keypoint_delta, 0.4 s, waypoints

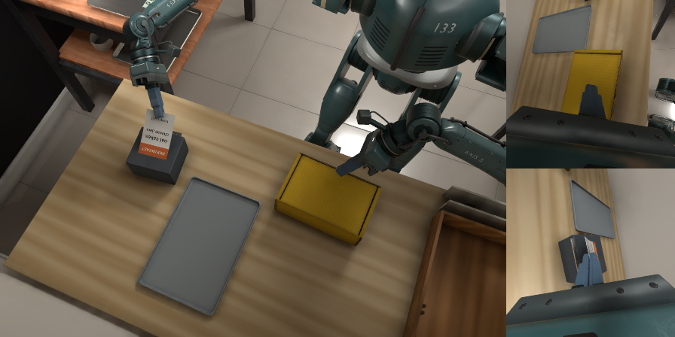R -252 884 552, 20 53 -83, -17 -81 -56, 0. L 185 867 386, -62 77 -13, 40 46 80, 0. Base. Camera 1014, -2 91 41, 100 2 0

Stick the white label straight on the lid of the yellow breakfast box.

R499417499502503502500495497 L500500500 B500500500
